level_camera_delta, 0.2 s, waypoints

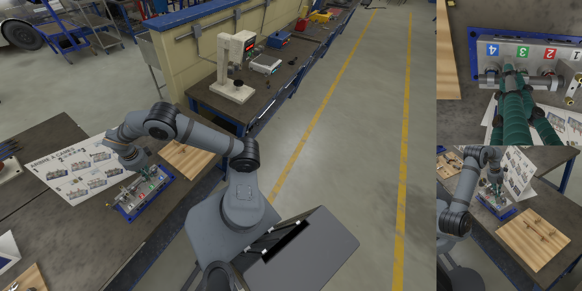R -364 712 320, 0 100 0, 17 0 -99, 13. Base. Camera 858, 0 81 58, 100 0 0

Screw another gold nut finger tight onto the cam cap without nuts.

R501499499500502500487
